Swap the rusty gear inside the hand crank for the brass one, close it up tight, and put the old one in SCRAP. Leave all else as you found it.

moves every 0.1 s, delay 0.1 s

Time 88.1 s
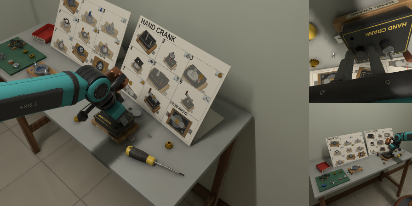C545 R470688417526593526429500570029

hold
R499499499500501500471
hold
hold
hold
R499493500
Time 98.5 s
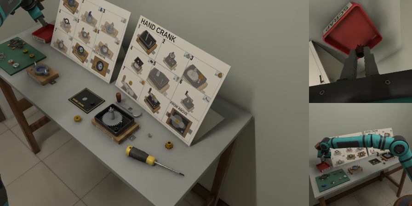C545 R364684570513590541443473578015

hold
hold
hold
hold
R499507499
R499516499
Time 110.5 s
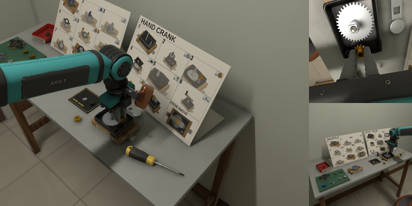C545 R469686416500600500566500575015

R499516499
R499514499
R499509499
hold
hold
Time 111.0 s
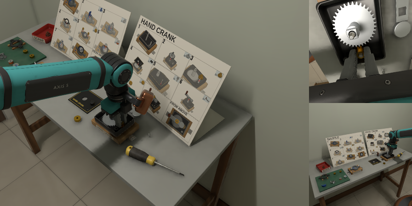C545 R469692417500600500566500575015

hold
R500500499500500500510
R500500499500500500507
hold
hold
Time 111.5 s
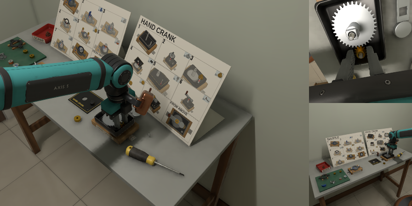C545 R469693417500600500566500575023

R499494500
R499484500
R498473501501499500500
R497464502502496499500
R492461508505489496503
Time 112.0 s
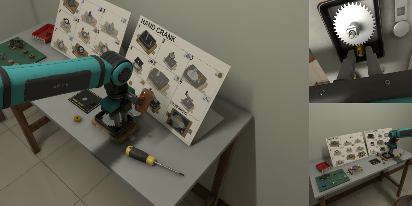C545 R469689417500600500566500575022

R486461516508479493500
R479467524510470489500
R475475529510464487500
R472482530509462486500
R472488531507461485500
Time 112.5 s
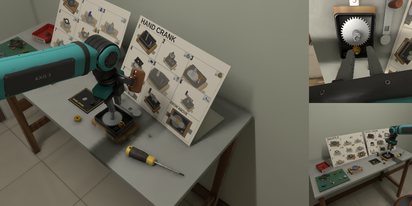C545 R464676423508599510543487590025

R471493531505460484504
R470497532503460484500
R470502532500460484500
R469506531498460484500
R469512531496460484500
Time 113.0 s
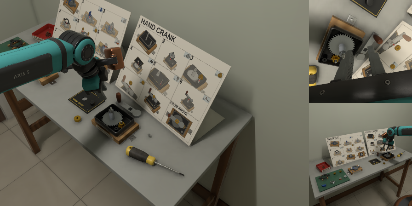C545 R453674435519595523489479597029

R469517531493460484500
R470525528492462486500
R474534524491467488500
R480537518493476491500
R487534510496485495500
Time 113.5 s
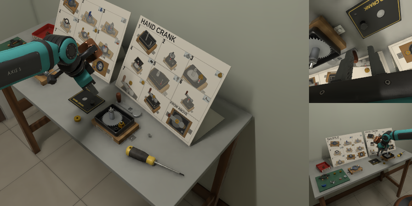C545 R442681447526593526439494579029

R493525505
hold
R499505499
hold
hold
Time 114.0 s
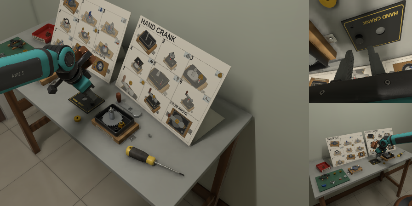C545 R439691450526593526429500571029

hold
R499507500
R499514500500499500500
R499519500
R499519499
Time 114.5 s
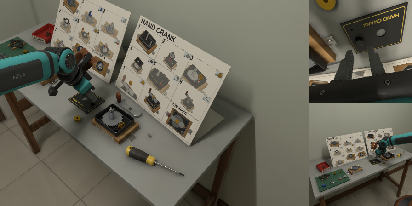C545 R439693450526593526429500570029

R499517499
R499514499
R500509499
hold
hold
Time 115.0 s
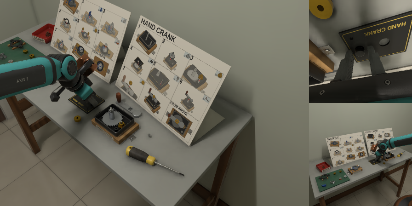C545 R439699450526593526429500570029

hold
hold
R499499499500500500471
hold
hold
hold
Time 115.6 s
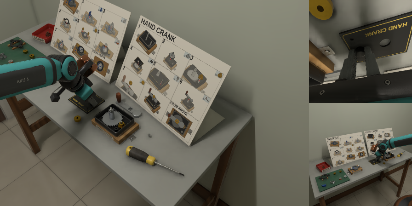C545 R439700450526593526429500570017

R500493499
R500483499
R503468496
R509453490
R518444479
R529441467
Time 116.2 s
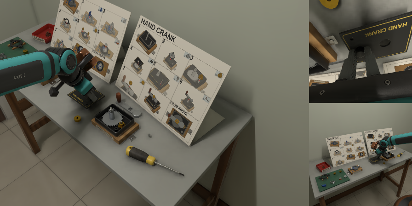C545 R440691449526593526429500570017

R539444456
R547451449
R552461444500501500500
R555472441
R551486444
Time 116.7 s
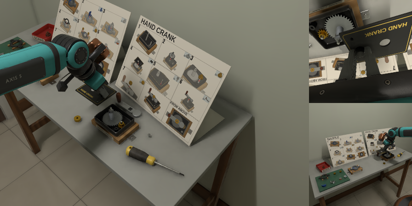C545 R456672432525593527429499570017

R542502454
R529513467
R516519481
R507517491
hold
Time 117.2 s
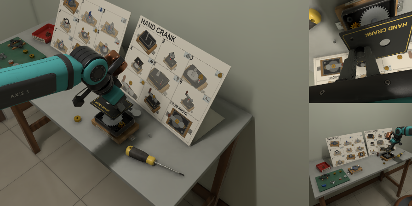C545 R470673417526593527429499570017

R500505498
hold
hold
R499499500
hold
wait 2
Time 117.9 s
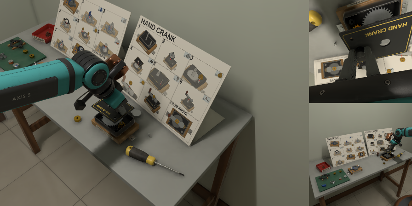C545 R470676417526593526429500570017

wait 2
R499506500
R499513500
R499519499
R499520499
R499521499
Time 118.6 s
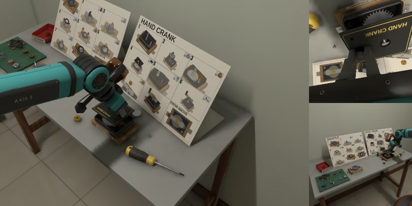C545 R470680417526593526429500570017

R499520499
R499519499
R499516499
R499510499
hold
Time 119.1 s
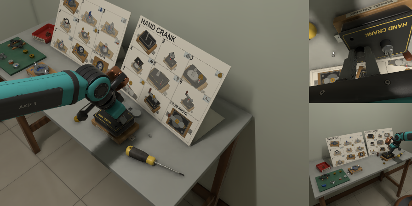C545 R470688417526593526429500570017

hold
hold
hold
R499500500500500500512
hold
hold
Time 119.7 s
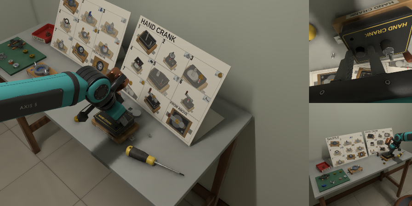C545 R470688417526593526429500570029

hold
R500497499
R500489499
R502479498499497499496
R508475497495489500500
R516477495490480500495
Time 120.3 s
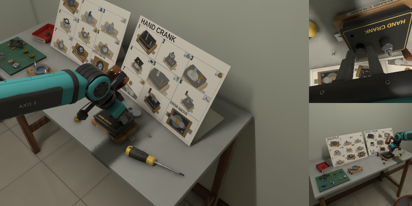C545 R470685417526593526428501570025

R523485493485471501500
R528491492483465502495
R530497490483461503500
R531501490483459504500
R532506490484458505500
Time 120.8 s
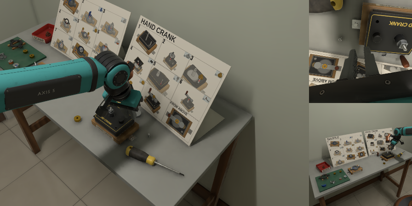C545 R480681414515597516406509534015

R531511490485458506500
R530518490487460507500
R527523491489464507500
R519526493492474506500
R511524496
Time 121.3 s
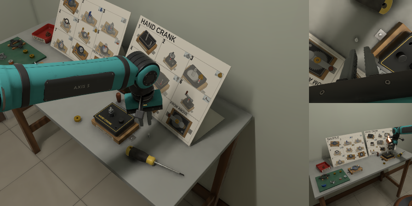C545 R491687411502600503402503480015

R504517498
hold
hold
hold
hold
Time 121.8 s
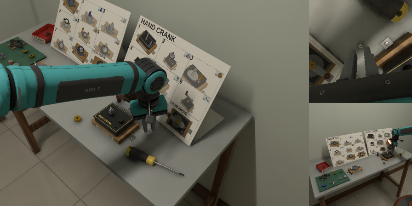C545 R493692410500600500404500472015

hold
R499506498
R499513498
R499517498
R499517498
hold
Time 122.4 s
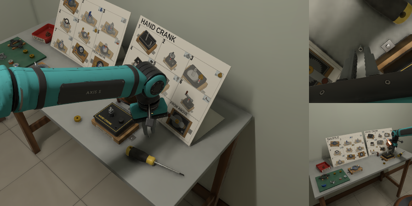C545 R493696410500600500404500472015

R499506499
hold
hold
hold
hold
R499499499500500500485
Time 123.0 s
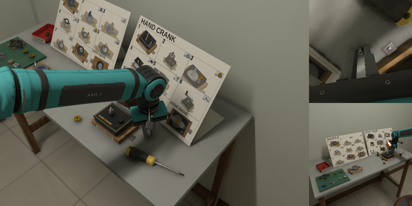C545 R493699410500600500404500472015

hold
hold
hold
R500493500500499500500
R499483500
R493470500500493500500
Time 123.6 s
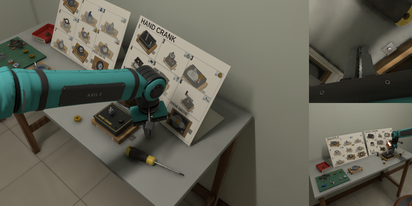C545 R493698410500600500404500472007

R483459499500483500500
R473457499500472500500
R465461499500463500500
R461469500500459500500
R459477500500457500500
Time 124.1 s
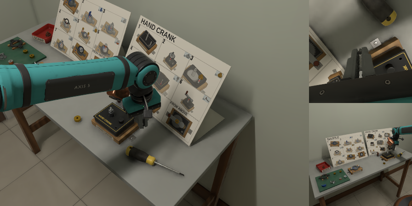C545 R487685410500600500414500450007

R459484500500456500500
R459490500500456500500
R462498499500459501500
R467506499500465501500
R475513499500475501500
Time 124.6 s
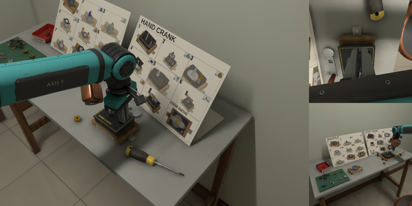C545 R471679410501600500455500410007

R485518499500485500500
R493516500
hold
hold
R499501499
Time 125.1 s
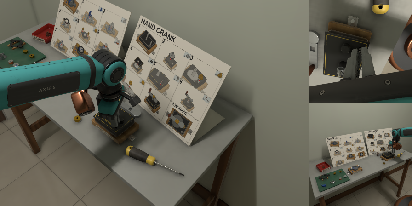C545 R466685410500600500477500403007

hold
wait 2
R499499499
R499500499
R499502499
R499505499
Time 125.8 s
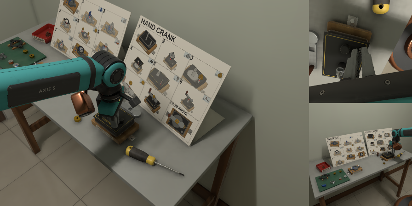C545 R465686410500600500477500403007

R499507499
R499507499
hold
hold
R500500499499500500500
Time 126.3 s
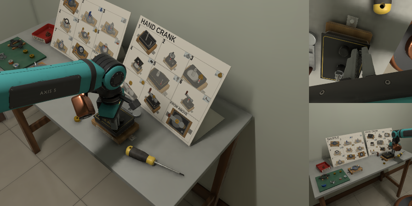C545 R465688410500600500477500403007

hold
hold
hold
R499500499500521500500
R499500499500543500500
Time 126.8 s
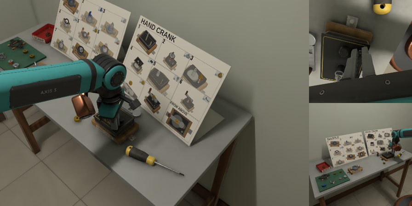C545 R465688410500600500476500403007

R499500499500561500500
R499500498500569500500
R499500498500572500500
R499500498500573500500
R499500498500573500500
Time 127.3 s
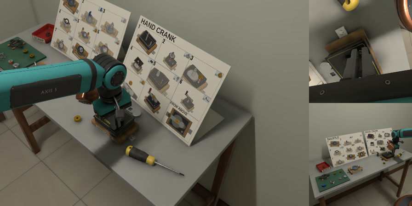C545 R465688410500600500414500449007

R499500498500573500500
R498500498500573500500
R498500498500573500500
R498500498500573500500
R498500498500573500500
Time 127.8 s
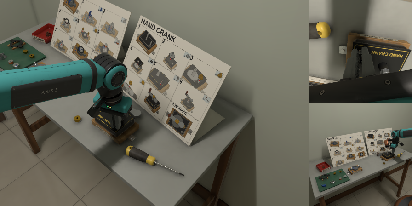C545 R466688410500600500409500542007

R498500498500574500500
R498500498500574500500
R497500498500574500500
R497500498500573500500
R497500499500573501500
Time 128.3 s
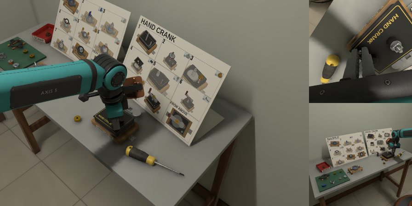C545 R466688410501600500484500599007

R497500499500573501500
R497500499500573501500
R497500499500573501500
R497500499500573501500
R497500499500573501500
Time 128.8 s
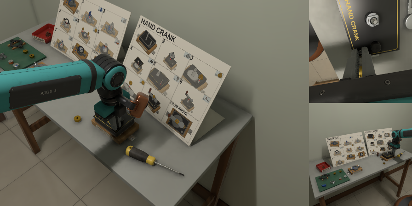C545 R466688410501600500573499569007

R498500500500573501500
R498500500500573501500
R498500500500573501500
R498500500500570501500
R498500500500552501500
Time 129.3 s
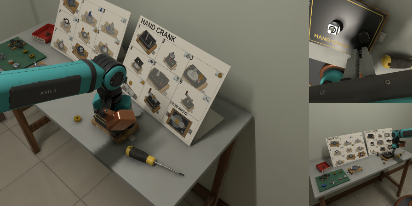C545 R466688410501600500598499479007

R498500500500531501500
hold
hold
hold
hold
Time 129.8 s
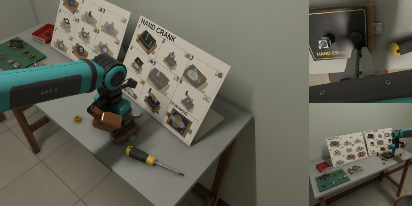C545 R465688410500600499584500446007

R499500500500500500510
R499500500500500500507
R499499500500496500500
R499499499500478500500
R499499499500456500500
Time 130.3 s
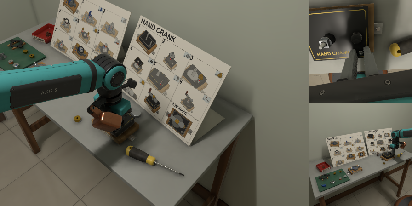C545 R465689410500600499585500448014

R499499499500439501500
R500499499500430501500
R500498499500427500500
R500499499501425500500
R499498499501425500500
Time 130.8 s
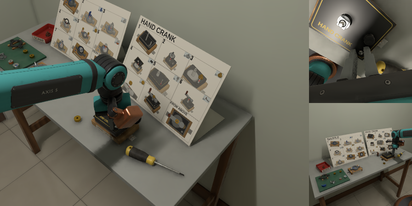C545 R465689410500600499597500526014

R499499500500425500500
R499499500500425500500
R499499500500425500500
R499499499501425500500
R500499499501425500500
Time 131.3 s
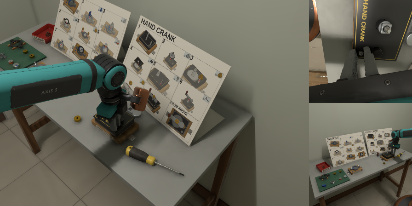C545 R465689410500600499530501595014

R500499499501425500500
R500499499500425500500
R499499499500425500500
R499498499500425501500
R499498499500425501500
